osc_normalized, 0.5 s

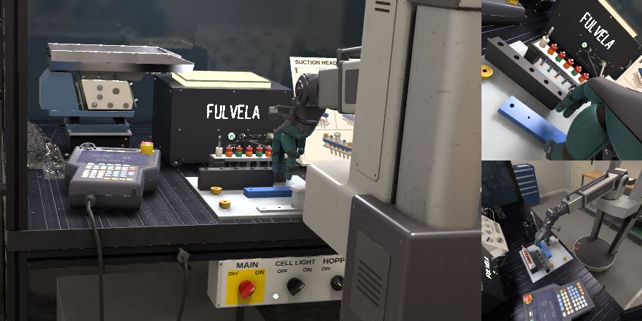R 722 27 69, -1 0 -100, 100 2 -1, 44, tips 15 18 122, 24 77 123, 6 77 123, -8 31 78, -18 32 70. Base. Camera -930 640 509, 93 -29 -23, -28 -96 6

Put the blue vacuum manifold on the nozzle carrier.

[0.007, -0.009, -0.237, 0.000, 0.000, 0.000, 0.06, 0.000, 0.000, 0.000, 0.000, 0.000, 0.000, 0.000, 0.000, 0.000, 0.000, 0.000, 0.000, 0.000, 0.000, 0.000, 0.000, 0.000, 0.000]
